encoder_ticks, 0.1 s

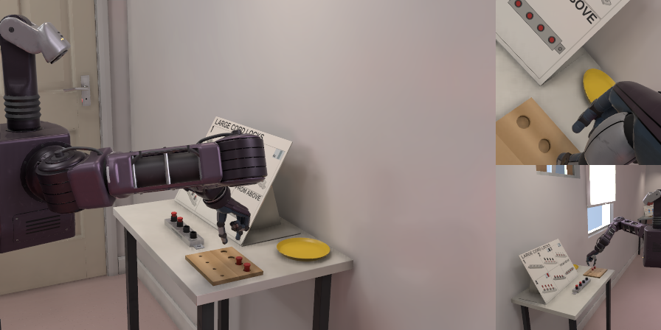R joints 105 44 -118 125 49 -67 94, 480 -112 66, 0 0 -100, 100 0 0, 15, tips 12 20 105, 13 59 106, 5 37 62, -8 34 56, -18 33 50. Torso joints 578. Base. Camera -299 -1129 583, 61 75 -25, 78 -63 2
3238,2547,706,3468,2603,1286,3116,15,12,20,105,13,59,106,5,37,62,-8,34,56,-18,33,50,578,0,0,2048

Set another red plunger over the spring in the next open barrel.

3221,2591,686,3470,2572,1283,3129,14,12,21,105,12,58,106,5,37,62,-8,34,56,-18,33,50,577,0,0,2048
